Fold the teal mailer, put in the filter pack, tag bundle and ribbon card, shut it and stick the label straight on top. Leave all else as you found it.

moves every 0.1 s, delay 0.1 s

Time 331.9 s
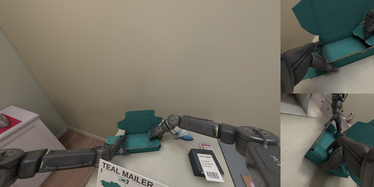C533 R523652342495600500400495492028t513510604i512565605m505536562r492534555l482533550e599582300 L476655329550587504517494402081t521490607i522388589m502384588r489389588l474395570e394587278

R503502500500500496500i501491500
R504502500500500496500i501491499l500500499
R504502499500501496500m500500499
R505502499501501496500 Lt498495501
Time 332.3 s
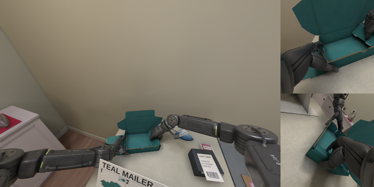C533 R524652342500600500400500492023t513514604i513564606m505536560r492534553l482533548e598582301 L476655329550587504517494402081t521489607i522388589m502384588r489389588l474395570e394587278

R505502499501501496500 Lt495492501
R505503500500501496500t501503500i501491499 Lt494491500
R504503500500502496500 L500500500t497494500
R503504500500502496500 Lt501498500
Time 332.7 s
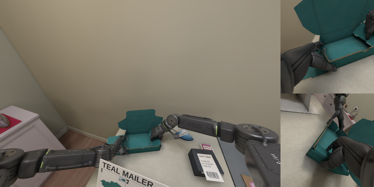C533 R525652343504600501400504493023t512514604i513564605m505536559r492534553l482533548e598581301 L476655329550587504517494402081t516484608i522388589m502384588r489389588l474395570e394587279

R505504499500500497500 Lt504498500i498499499m502503502
R506504500500498498500t500504499i500491499
R506504500500497499500
hold
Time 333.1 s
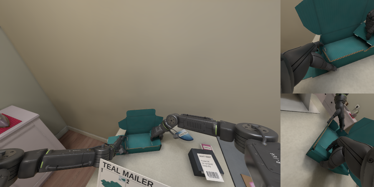C533 R526652343506600501400506493023t513515604i513565605m505536559r492534553l482533548e598580302 L476656329550586504517494402081t518484608i522388589m502384588r489389588l474395570e394587279

hold
hold
R502501499499500506500t500501500i501492499
R500498499499500514500i500497500
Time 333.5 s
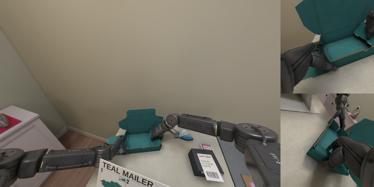C533 R526652343506600501401506492022t513516604i512566605m505536559r492534553l482533548e598580302 L476656329550587504517494402081t519484608i522388589m502384588r489389588l474395570e394587279

R499495499498500521500t500499500i500501500
R498493499499500523500t500499500i500503500 L501500499
R496493499499500521500t500499500i500504500
R495495499499500517500
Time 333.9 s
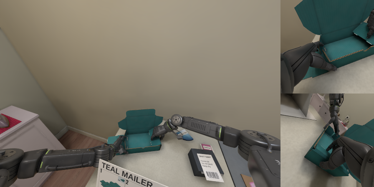C533 R524651342483599498402483491027t512512604i512567605m505536559r492534553l482533548e600585297 L476655329550587504517494402081t518484608i522388589m502384588r489389588l474395570e393587278

R496497499500500511500
Rt501503500
Rt501504500
Ri500499500
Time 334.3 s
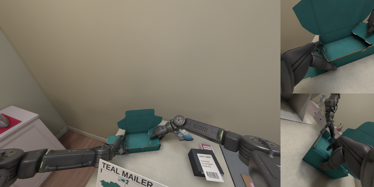C533 R523650342471596498405471492030t512510604i512569605m505536559r492534553l482533548e601589294 L476656329550587504517494402081t518484608i522388588m502384588r489389588l474395570e393587278

Rt501505499
R499499499500500501500t501502500i500497500m500500503r500500502l500500502
R501499499499500504500t500501500i500495500e500501500
R503499500499501508500i500495500r500500502
R505499500499501510500t500501500i500495500
